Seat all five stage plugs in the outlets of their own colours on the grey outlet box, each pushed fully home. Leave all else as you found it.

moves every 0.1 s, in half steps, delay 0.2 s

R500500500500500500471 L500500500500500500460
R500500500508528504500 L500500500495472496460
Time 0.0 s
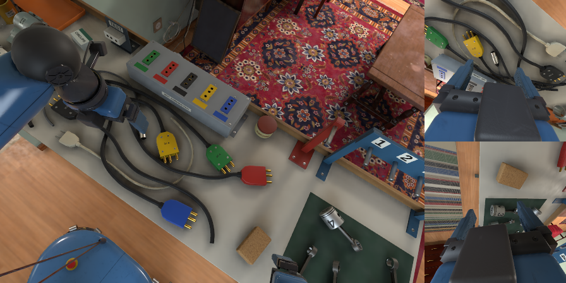C564 R549630235524596514520481596094e471600188 L467624316519597512404516524094e397596263

R500500500517570510500 L500498500486430490460
R499498498522596514500 L500498500479404488500
R500498500525602515500 L500500500479396488500
R500500500527602515500 L500500500479396488500
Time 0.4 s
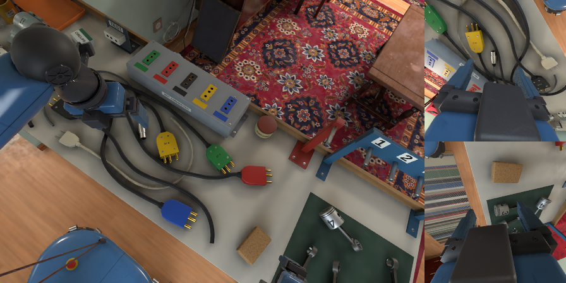C564 R549630235524596514553475581087e471600188 L467624316520597512403521489094e397596262

R500500500526602516500 L499500498479396488500
R499500498526604516500 L499500498478394486460
R500500500525604515500 L500500500478394486464
R500500500525604515500 L498498501479396488500
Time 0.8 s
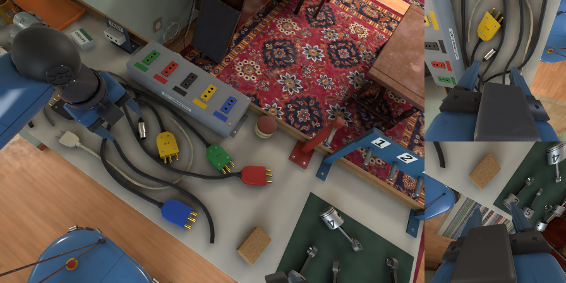C564 R549630235523596515593474525065e471600188 L467624316519597512436522427070e397596262

R498498501526604516500 L500498500479396488500
R500498500527604515500 L500500500478396486500
R500500500525602515500 L500500500478396486500
R499500498526602516500 L500500500478394486500
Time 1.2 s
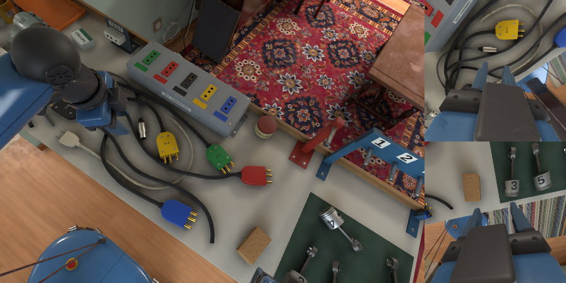C564 R549630235523596514584488447065e471600188 L467624316519597513510511401034e397596262

R500500500526604516500 L500500500479394488500
R497496507521582520500 L499500498479396488500
R492492520513546525500 L500498500478396486500
R488490532511524529500 L504492499476418490500
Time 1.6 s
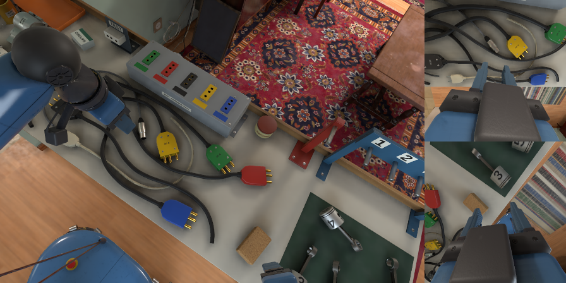C564 R549630236522596514513512402065e471600188 L467625316519597513584490447034e397596262

R488492545509520530500 L513484498473450492500
R487496555509518530500 L522480500473470492500
R484500562510518532500 L528478502474478494500
R484500565512518531500 L533478502472478495500
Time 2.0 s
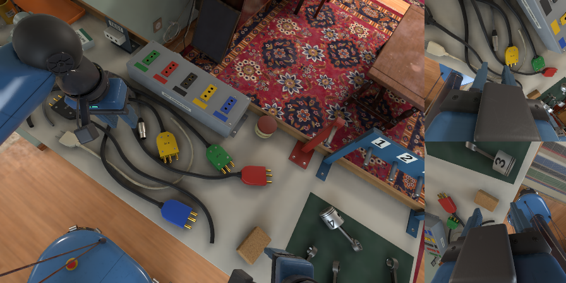C564 R547628242507598518491519402065e479598192 L469623316521598507598480496034e399595265

R483500567511518529500 L537478501471478496500
R482502569509518530500 L537478501472478498500
R483504570510518532500 L540478501473478499500
R484504572512518531500 L542480500473478499500
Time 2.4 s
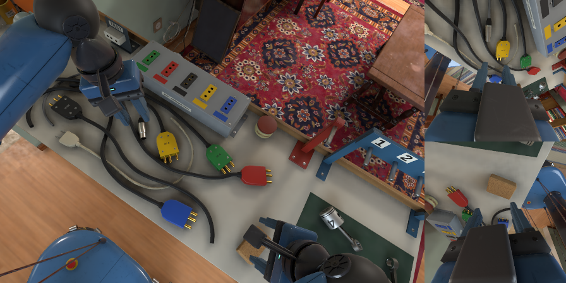C564 R543629258485595526471521407065e487595199 L477618316525596488595477521034e406591272

R484504572511518529500 L542482500473476499500
R484506572511518529500 L540482501473476499500
R484506572511520529500 L540482501473478499500
R483508570511520529500 L540484501472478502500
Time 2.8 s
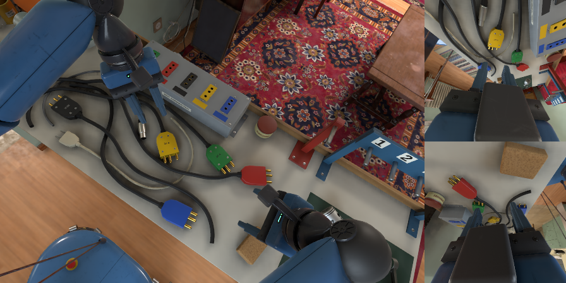C564 R539630274467588536453518413065e494592205 L486614316529592473590484541034e412585280

R485508569512518531500 L540484501472478502500
R485510566512518531500 L540486501472478502500
R484512562511520529500 L540488499472478505500
R486516554511520529500 L539488497472478505500
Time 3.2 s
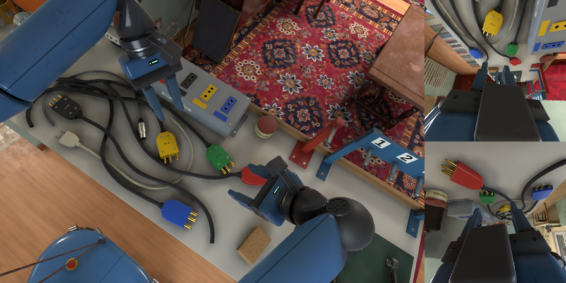C564 R535632289454575547438511422065e499588211 L495610317533585459581496558034e418579286

R488520545512520528500 L537490497472478505500
R491516528509514520500 L525494497481484504500
R495506511 L510496498491494501500
R498502501500502500500
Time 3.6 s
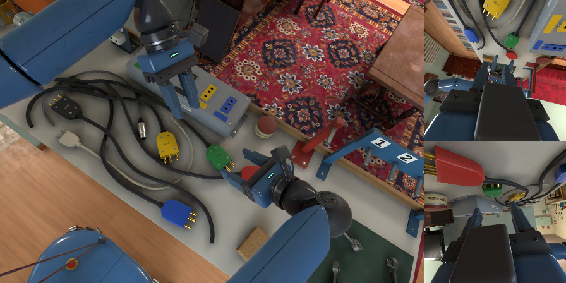C564 R532635301446560559426501432065e503584216 L503608317537577448571513570034e423572292

hold
hold
hold
R487512514
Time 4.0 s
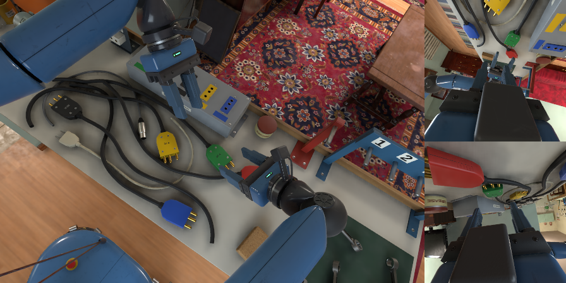C564 R532636301446559560425500433065e503584216 L504608316538576447570514570034e424571292

R478528528503500501500
R474540530
R478544525
R485542517
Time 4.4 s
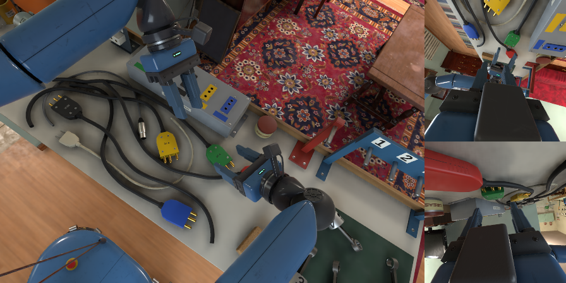C564 R529640305446558561425500433065e503583218 L504608316538576447570514570034e424571292

R493534507
R498518501
hold
hold
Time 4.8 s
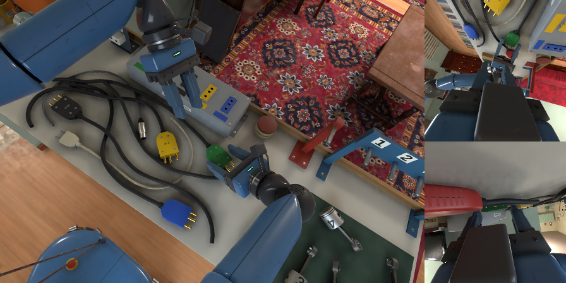C564 R526648308446558561425500433065e505580222 L504608317538576447570514570034e424571292

R499500498500500500471
hold
hold
hold
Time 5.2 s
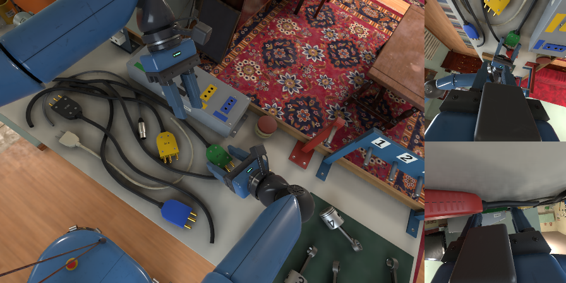C564 R526649308446558561425500433064e505579223 L504608316538576447570514570034e424571292

hold
hold
R500494500 L500496500498498501500
R500472500 L504484502492494503500
R499450498501498497500 L509476503483488504500
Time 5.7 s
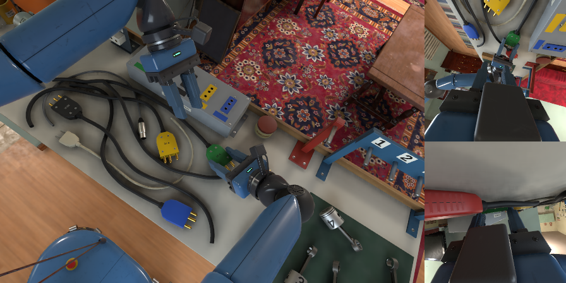C564 R526649308446558561425500433049e505579223 L504608316538576447570514570034e424571292

R496438498509496489500 L516486501477484506500
R493438497519494482500 L519504496476482507500
R492448496523492477500 L521518488482486505500
R494458495526490475500 L519526485488492504500
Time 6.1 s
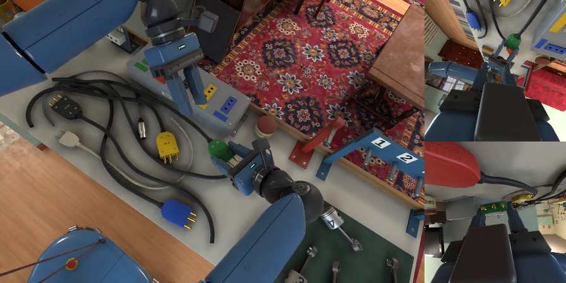C564 R526638308449559562427508432049e500584218 L507605317541570441562527574034e426567295

R494466495526490475500 L511518488494496502500
R495470496525492476500
R493472497525492476500
R491476497526492475500
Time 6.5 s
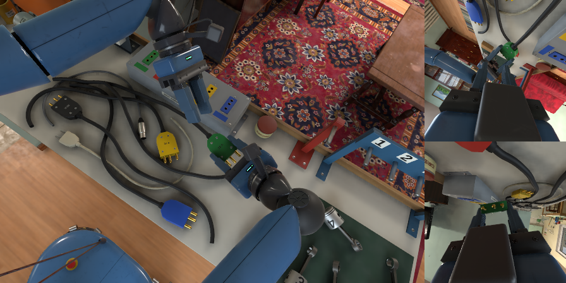C564 R524629307455556570436534431049e493590211 L510609314542566437557534575034e427565296

R492478496525492473500
R491480494523492474500 L500500500
R491482494525492476500
R491484494526492475500
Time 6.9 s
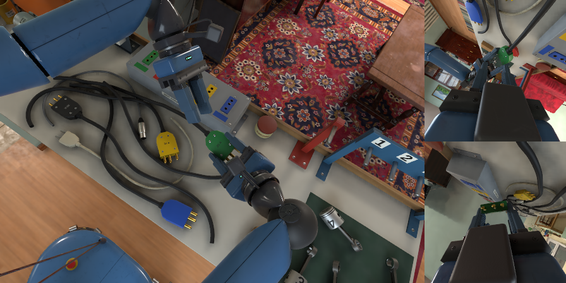C564 R523624306462551577449558437049e488594206 L510609315543566438557534575034e427565296

R491484494525492473500
R491484494523492474500
R491484494525490476500
R488486494526490475500
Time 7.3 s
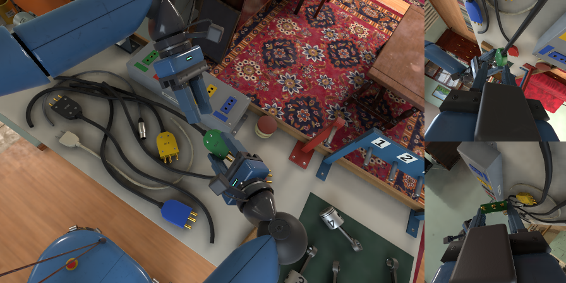C564 R521621305466543584467578447049e483596201 L510609315543566438557534575034e427565296

R487486492526492475500
R489488491523494477500
R494490495514496485500
hold
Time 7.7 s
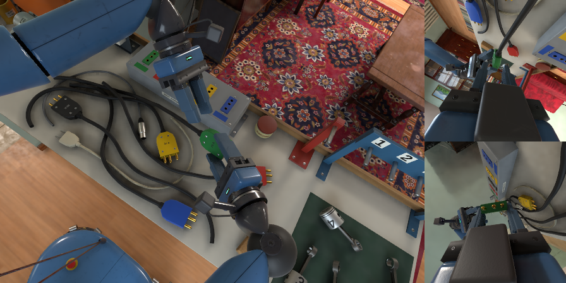C564 R519619304467534588484590460049e479597197 L510609315543566438557534575034e427565296

hold
hold
L510514486
L520530469497502499500
L526540457
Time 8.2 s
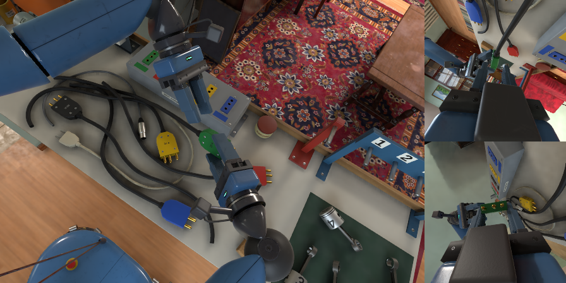C564 R518618303468530590490593465049e478598196 L510609315543566438557534575034e427565296

L529540458
L523538462
L516528474
L509514484
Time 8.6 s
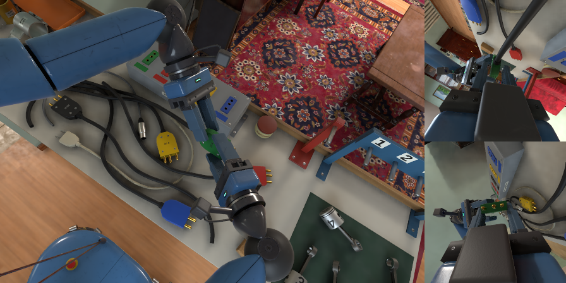C564 R518618303468530590490593465049e478598196 L515617307542565436558535574034e431564293

L502502496
hold
L498500501500500500474
hold
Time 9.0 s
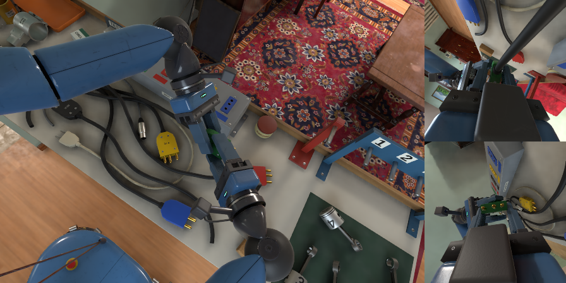C564 R518618303468530590490593465049e478598196 L518621303542565436558535574034e433563292

hold
hold
hold
hold
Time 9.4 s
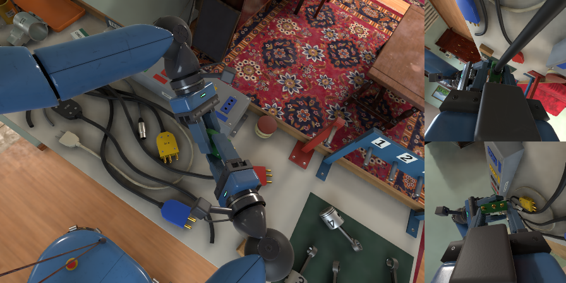C564 R518618303468530590490593465049e478598196 L518621303542565436558535574027e433563292

hold
hold
R497500499500500500519
hold
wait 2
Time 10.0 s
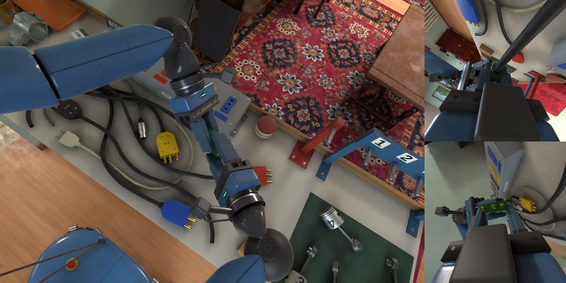C564 R518618303468531590490593465049e478598196 L518621303542565436558535574022e433563292

hold
hold
R505496487
R512488465496500498500
R521488456488500496500 L488494508507504500500
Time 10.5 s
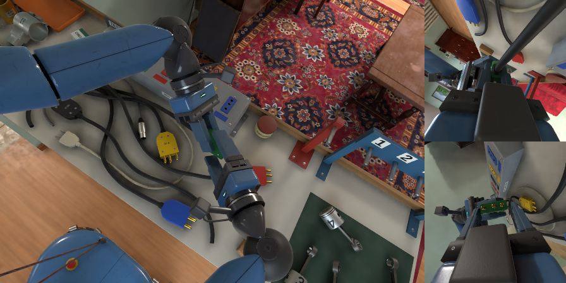C564 R518618303468530590490593465068e478598196 L518621303542565436558535574022e433563292

R527494462475502493500 L469486522517512500500
R531500471467502491500 L453484535524516500500
R534504482464504491500 L446484542527520501500
R536508492464504491500 L445486543529522499500
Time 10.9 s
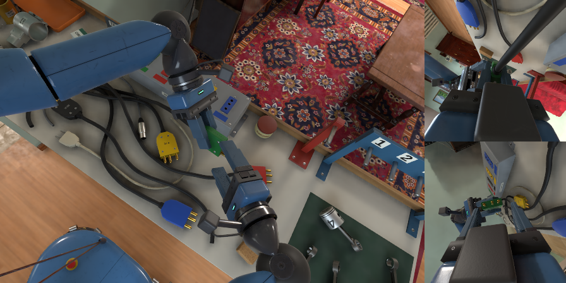C564 R522616295470540586493590456068e478598194 L515620305539569439561530573022e431566291

R535512498464504491500 L446490542530522501500
R537514501464504491497 L448492541530520501500
R537514501464504491500 L450492540530522501500
R537514504464504491500 L450494540530522501500
